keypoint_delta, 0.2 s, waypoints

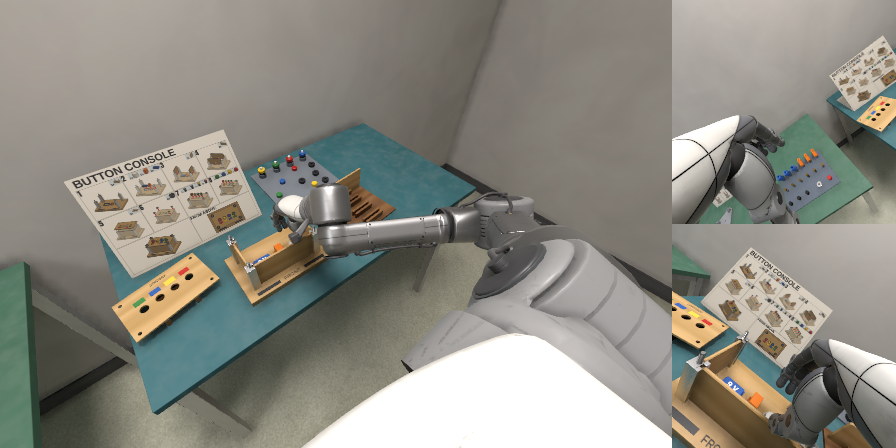R -125 563 493, -14 98 11, -70 -17 70, 34, tips 15 26 134, 25 76 135, 6 76 135, -11 43 71. L -610 134 -159, 0 100 0, 62 0 -79, 104, tips 9 10 133, 25 -112 135, 7 -113 135, -11 -113 131. Base. Head -38 47. Camera 1513, 0 73 68, 100 0 0

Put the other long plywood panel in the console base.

R526485558508501493502502500t500499500i500500500m500501500r500500500 L500500500501500501501500501 B500500500 E501500
